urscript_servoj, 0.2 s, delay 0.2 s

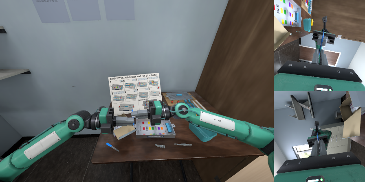R joints 67 51 -69 127 -49 23 -140, 451 -3 989, 0 100 -8, 1 -8 -100, 6. L joints 44 45 -43 133 105 -37 -119, 414 10 988, 1 -100 -8, -2 -8 100, 6. Torso joints 480. Base. Camera 145 -4 1296, 86 -3 -50, -4 -100 0
servoj([1.1752, 0.8971, -1.2082, 2.2167, -0.8627, 0.4056, -2.4460]) # right
rq_move(241) # right
servoj([0.7728, 0.7914, -0.7578, 2.3282, 1.8360, -0.6388, -2.0826]) # left
rq_move(240) # left
set_torso([0.480])
set_base([0.000, 0.000, 0.0000])

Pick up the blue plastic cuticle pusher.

servoj([1.0572, 0.8646, -1.1100, 2.1833, -0.7937, 0.4206, -2.5543]) # right
rq_move(244) # right
servoj([0.6995, 0.7718, -0.7240, 2.3218, 1.8862, -0.6058, -2.1759]) # left
rq_move(238) # left
set_base([0.000, 0.000, -0.0003])
